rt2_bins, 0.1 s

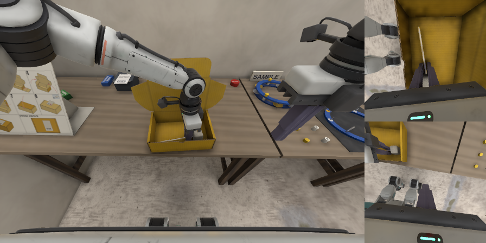R 327 -246 986, 0 0 -100, 0 -100 0, 0. L 438 -24 804, 0 0 -100, 98 19 0, 14. Base. Head 0 49. Camera 148 0 1240, 66 0 -75, 0 -100 0

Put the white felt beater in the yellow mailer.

0 128 128 128 128 128 128 250 128 128 128 128 128 128 221 128 128 128 128 128
